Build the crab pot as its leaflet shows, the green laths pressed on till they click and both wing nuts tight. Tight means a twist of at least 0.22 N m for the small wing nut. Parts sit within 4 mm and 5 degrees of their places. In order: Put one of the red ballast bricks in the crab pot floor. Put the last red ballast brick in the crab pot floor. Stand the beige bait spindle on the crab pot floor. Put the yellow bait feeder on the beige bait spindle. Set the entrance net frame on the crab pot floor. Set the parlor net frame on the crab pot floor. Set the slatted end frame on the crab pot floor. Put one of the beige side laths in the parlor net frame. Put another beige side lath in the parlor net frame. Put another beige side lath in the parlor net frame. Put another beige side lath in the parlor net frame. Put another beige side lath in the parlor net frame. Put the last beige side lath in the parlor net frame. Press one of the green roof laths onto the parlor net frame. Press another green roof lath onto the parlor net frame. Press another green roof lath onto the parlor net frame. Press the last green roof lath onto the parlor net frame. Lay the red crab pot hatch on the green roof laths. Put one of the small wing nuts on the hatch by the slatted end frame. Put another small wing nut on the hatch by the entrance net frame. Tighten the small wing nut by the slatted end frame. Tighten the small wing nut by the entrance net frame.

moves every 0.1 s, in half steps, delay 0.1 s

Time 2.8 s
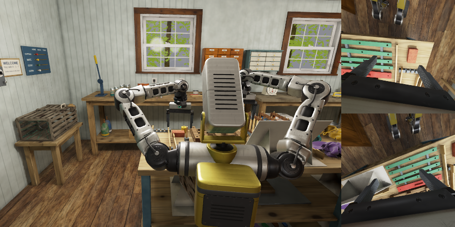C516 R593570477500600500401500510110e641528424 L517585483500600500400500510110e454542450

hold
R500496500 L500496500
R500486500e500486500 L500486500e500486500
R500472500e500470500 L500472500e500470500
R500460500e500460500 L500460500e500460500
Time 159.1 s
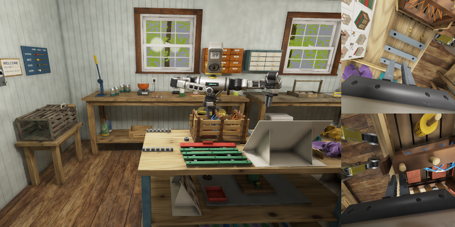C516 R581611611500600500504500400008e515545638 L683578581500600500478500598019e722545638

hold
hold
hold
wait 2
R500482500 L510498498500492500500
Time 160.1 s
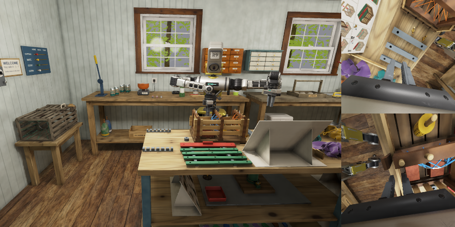C516 R579604611500600500504500400019e513541639 L688579580500600500466500594019e723546639

R403428494 L570538480500448500500
R388440499 L573542479500446500500
R381450503 L573544479499446499500
R379460509 L571546481499448499500
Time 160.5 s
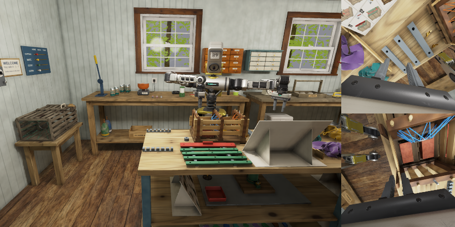C516 R560589610500600499504499400019e500535650 L703587575500600500433499574046e724548642

R378466516 L570546480500448500500
R377470523e445500582 L570548480500448500500
R377474532e452500586 L568552478499448499500
R379478539 L568556478499450499500
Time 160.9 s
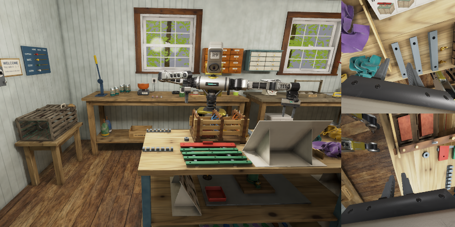C516 R533580614500600499504499400019e486535668 L719597571499600501409499541046e724549642

R382480544 L567558480499452499500
R384484551 L559558483499456499500
R385488558 L546558485499464499500
R390492565 L526550489500480500500
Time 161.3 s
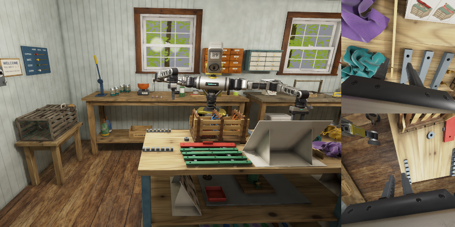C516 R507576624501600499504499400019e478539688 L733610566500600500400500505046e722549637

R396496570 L510540495500492500500
R410502567 L503520500
R428510559 L500506500
R451516542
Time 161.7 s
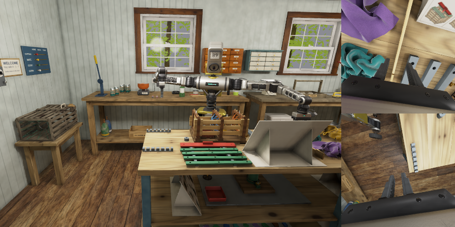C516 R484575639500600499504499400019e475544707 L737619565500600500400500495046e721550634

R473518524
R489512509
hold
hold
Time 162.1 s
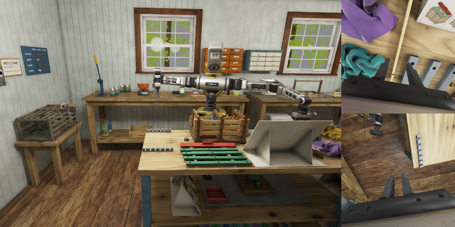C516 R477578645500600500504500400019e476547714 L737619565500600500400500495046e721550634

hold
hold
L500514500500500500476
L500532500
L503550500e494504486
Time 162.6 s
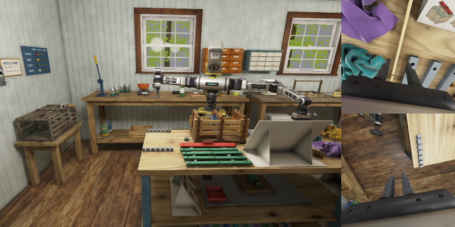C516 R477578645500600500504500400019e476547714 L737621565500600500400500495025e720551634

L503558500e491506483
L500552500e491508483
L500542500
L500534500
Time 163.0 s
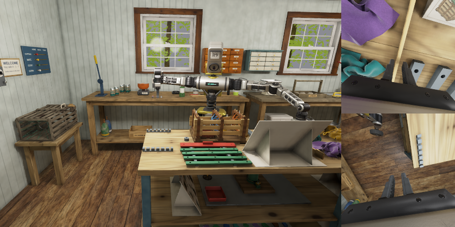C516 R477578645500600500504500400019e476547714 L737632565500600500400500495022e718552630

L500528500
L500516500
hold
hold
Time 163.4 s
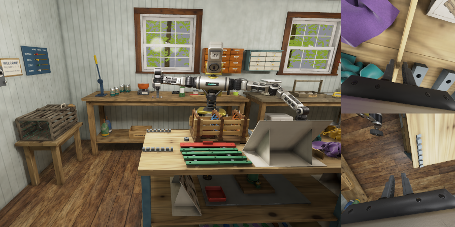C516 R477578645500600500504500400019e476547714 L737637565500600500400500495022e717554628

L500500500500500500478
hold
hold
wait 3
L500482500
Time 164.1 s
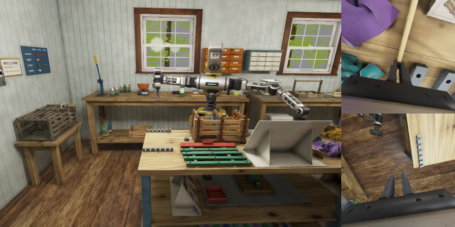C516 R477578645500600500504500400019e476547714 L737637565500600500400500495008e717554628

L500462500
L500446500
L500432500
L500408500
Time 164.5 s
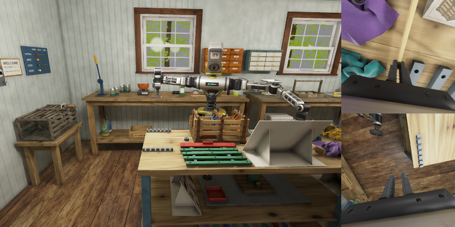C516 R477578645500600500504500400019e476547714 L737628565500600500400500495008e720551632

L500384500
L500372500
L500368500
L500372500
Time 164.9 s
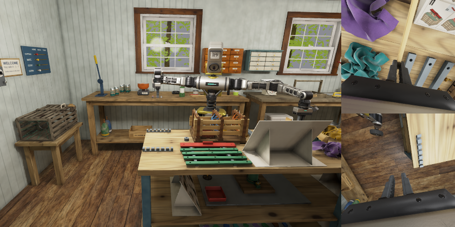C516 R477578645500600500504500400019e476547714 L737606565500600500400500496008e721548635

L496378499e488466484
L483396498500504500500e488464486
L464416498500510500500
L435438498501520499500
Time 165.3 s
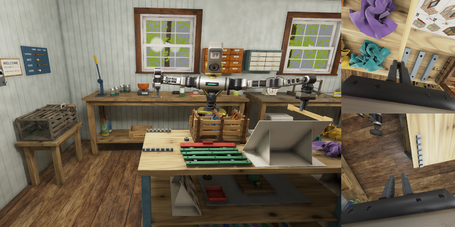C516 R477578645500600500504500400019e476547714 L736580565500600500400500496008e720542633

L405456498501528499500
L388470501500532500500
L384478506500534503500
L384488511500534503500
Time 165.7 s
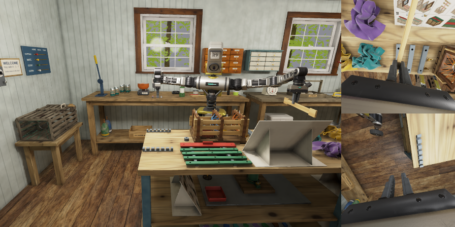C516 R477578645500600500504500400019e476547713 L717569565501600500401501516008e719539633

L385492514501534501500
L383496519501534501500e489486488
L384500521500534503500e488484486
L385502526500534503500e487486485
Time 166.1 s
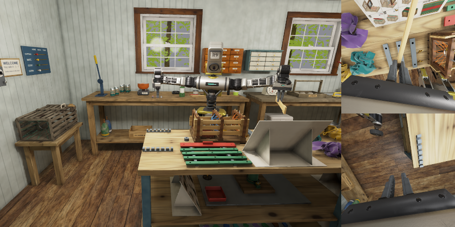C516 R477578645500600500504500400019e476547713 L692567568501600500409501541008e717537631

L387504530501534501500e480486477
L387508535501536501500e479482478
L389510540500536503500
L392510542500536503500
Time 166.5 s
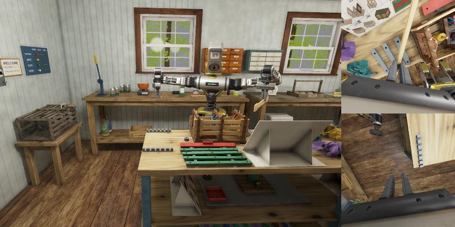C516 R477578645500600500504500400019e476547714 L667568575501600500423501563008e713534626

L392512545501536501500
L395514548501536501500
L398516550501536501500
L399516555500536503500e452476467
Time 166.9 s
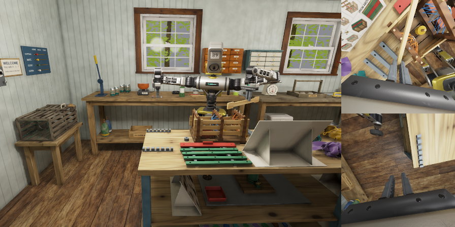C516 R477578645500600500504500400019e476547713 L644570585501600500443501582008e705530619

L401520559500536503500e446474467
L404522561501538501500e439476466
L410524561501538501500
L415528561501538501500
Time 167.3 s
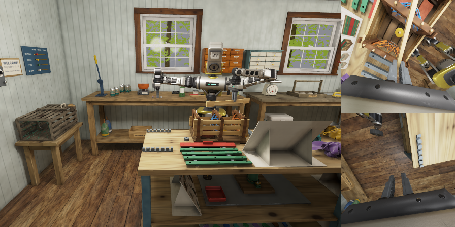C516 R477578645500600500504500400019e476547713 L623574598501600499468501595008e693524612

L425532559501534501500
L443536545503526503500
L463536532503518503500
L481532515
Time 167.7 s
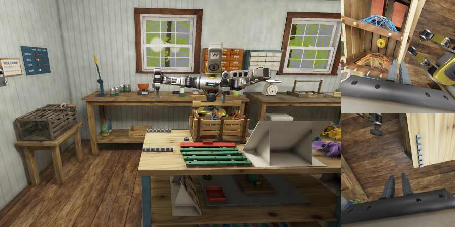C516 R477578645500600500504500400019e476547713 L607581610501600500492500600008e679523606

L493524505
L500514500
hold
hold
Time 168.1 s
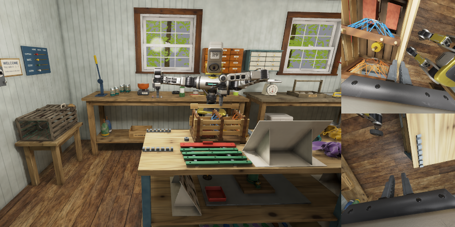C516 R477578645500600500504500400019e476547713 L605587612500600500496500600008e676525604

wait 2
L499500501
L497504503499502501500
L499508501
L500510500500500500500
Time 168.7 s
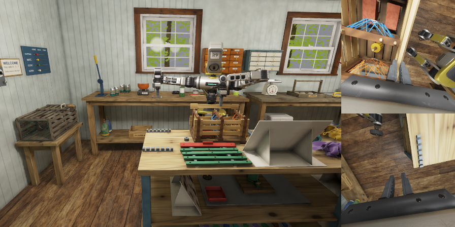C516 R477578645500600500504500400019e476547713 L605587613500600500497500600008e676525604

L500510500
L500510500
L500510500
L500510500
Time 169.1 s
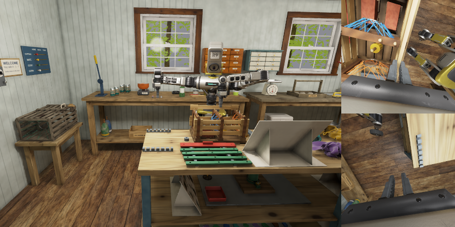C516 R477578645500600500504500400019e476547713 L605589613500600500496500600008e676526603

L500510497e497498500
L500510497
L500510500
L500510500
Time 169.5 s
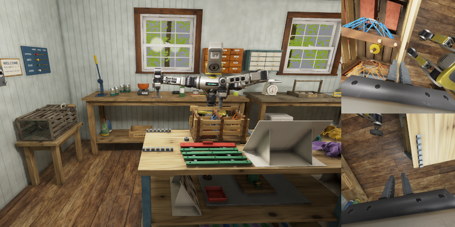C516 R477578645500600500504500400019e476547714 L605592612500600500496500600008e676527603

L500510500
L500508500
hold
hold
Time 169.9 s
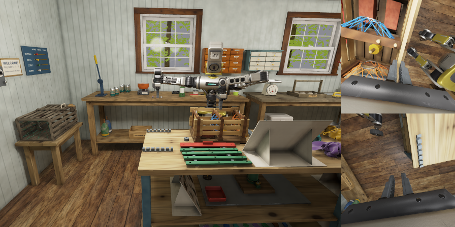C516 R477578645500600500504500400019e476547714 L605594612500600500496500600008e675528603

hold
L500510500
L500524500
L500530500
L500530500
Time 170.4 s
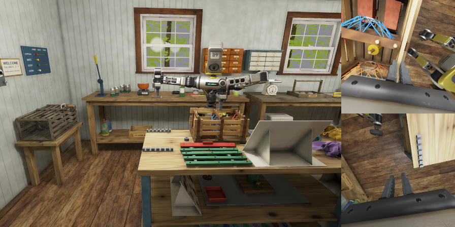C516 R477578645500600500504500400019e476547714 L605596612500600500496500600008e675529602

L500522500
L500514500500500500511
L500506500
hold
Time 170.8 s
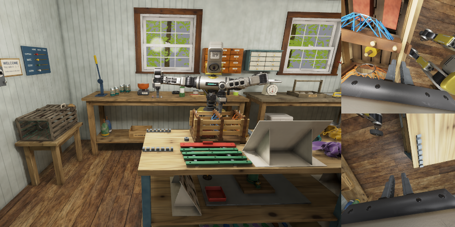C516 R477578645500600500504500400019e476547714 L605602612500600500496500600019e674532601

hold
L500484500
L506464497
L521446486
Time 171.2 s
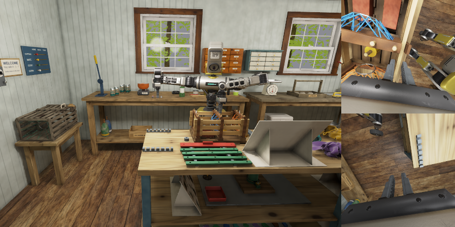C516 R477578645500600500504500400019e476547714 L605600612500600500496500600019e674531601

L541436472
L566438457e573484536
L587444446
L599454444
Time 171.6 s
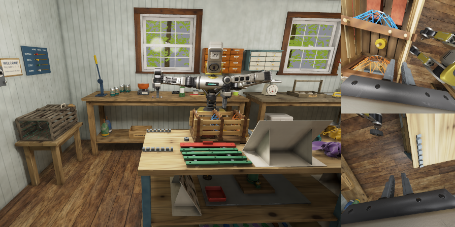C516 R477578645500600500504500400019e476547714 L613587606500600500496500600019e686527607

L606462445
L609470448
L611474452
L615480456
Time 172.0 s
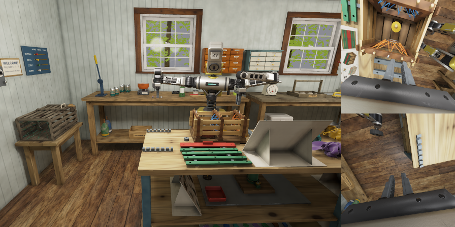C516 R477578645500600500504500400019e476547714 L639578593499600500496500600019e708534620

L618484462e554528554
L620490466e547528553
L618496471e539530549
L606504478e532526545
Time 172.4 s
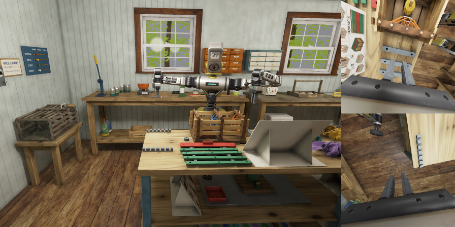C516 R477578645500600500504500400019e476547714 L662575585499600500496500600019e716539629

L590510484
L559516491
L532520494
L514514496
